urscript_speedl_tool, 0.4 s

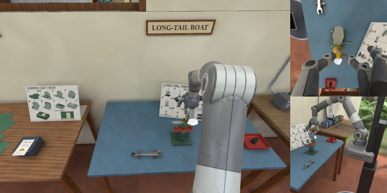R 275 656 631, 1 100 3, -4 -3 100, 13, tips 0 -20 175, 30 95 175, 0 17 177, -30 95 176. Base. Camera 928, 0 63 78, 100 0 0

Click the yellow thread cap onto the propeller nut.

speedl(in_tool([0.002, -0.003, 0.021, 0.01, -0.01, 0.00]), a=5)
rq_move(255)
set_thumb([0.000, 0.007, -0.004])
set_index([0.000, -0.003, 0.002])
set_middle([0.000, -0.010, -0.008])
set_ring([0.000, -0.004, 0.002])
set_base([0.000, 0.000, 0.000])
